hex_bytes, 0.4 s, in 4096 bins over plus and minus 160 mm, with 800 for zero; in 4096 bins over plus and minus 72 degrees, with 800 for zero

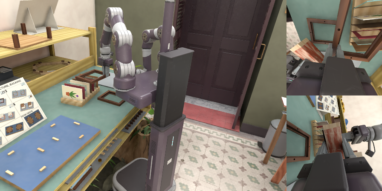R -134 607 1455, -91 2 -40, -2 -100 -1, 49. L -230 598 1447, 2 100 0, -85 1 52, 15. Base. Camera 786, 3 46 89, 100 -6 0

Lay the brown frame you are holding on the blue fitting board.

5737047A09296F97DC903C968A07F680B804762FF4800800800
